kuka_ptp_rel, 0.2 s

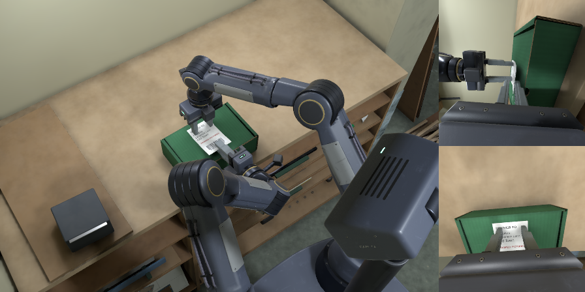R joints -17 54 5 55 -23 79 26, 597 -60 90, 0 0 -100, 0 -100 0, 40. L joints -28 57 21 116 45 -87 -129, 506 -57 95, 99 1 -17, -17 0 -99, 11. Torso joints 425. Base. Camera -108 377 1239, 45 -32 -83, -58 -81 -1

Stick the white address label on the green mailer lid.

R: PTP_REL {A1 0.00, A2 0.05, A3 0.00, A4 -0.07, A5 0.00, A6 0.02, A7 -0.02}
R: GRIP(40.0)
L: PTP_REL {A1 -1.54, A2 -0.83, A3 0.98, A4 2.72, A5 2.18, A6 -2.33, A7 1.14}
L: GRIP(16.2)
